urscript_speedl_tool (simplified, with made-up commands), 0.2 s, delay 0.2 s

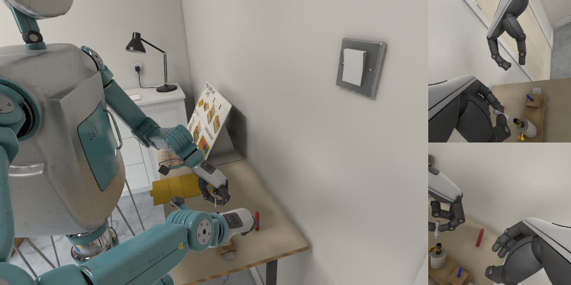R 10 501 449, -4 91 41, 92 -12 36, 25, tips 15 27 124, 24 68 125, 6 67 125. L -34 511 569, 7 100 -4, -88 8 46, 0, tips 17 -37 106, 19 -53 109, 7 -44 64. Base. Camera 1353, -4 47 88, 100 8 0

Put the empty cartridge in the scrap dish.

right: speedl(in_tool([0.004, -0.089, 0.017, -0.18, 0.17, 0.76]), a=5)
right: rq_move(187)
right: set_thumb([0.000, 0.000, 0.000])
right: set_index([0.000, 0.000, 0.000])
right: set_middle([0.000, 0.000, 0.000])
left: speedl(in_tool([-0.155, 0.168, -0.001, -0.09, -0.19, -0.29]), a=5)
left: rq_move(255)
left: set_thumb([0.000, 0.000, 0.000])
left: set_index([0.000, 0.000, 0.000])
left: set_middle([0.000, 0.000, 0.000])
set_base([0.000, 0.000, 0.00])
